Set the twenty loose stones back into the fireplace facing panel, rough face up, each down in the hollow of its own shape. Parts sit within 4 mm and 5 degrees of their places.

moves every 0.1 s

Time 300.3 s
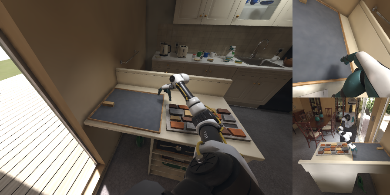C538 R541624416500600500428500569096t515488623i524605625m507606626r490540566l479539560e575591321 E462536

B500508586
B500507584
B500507581
B499507575
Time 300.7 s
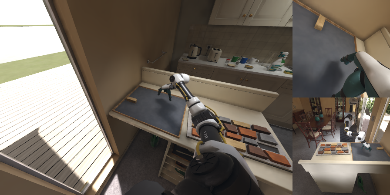C538 R541624416500600500428500569096t515488623i524605625m507606626r490540566l479539560e575591321 E462536

B499507571
B500506564
B500505558
B500504548
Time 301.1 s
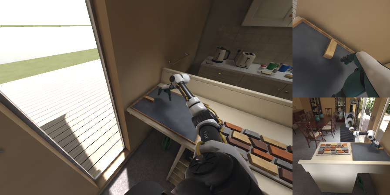C538 R542624416500600500428500569096t515488623i524605625m507606626r490540566l479539560e574591322 E462536

B500504540
B500503530
B500502520
B500501510
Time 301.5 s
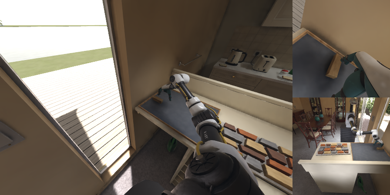C538 R542624416500600500428500569096t515488623i524605625m507606626r490540566l479539560e573591323 E462536

hold
hold
hold
hold
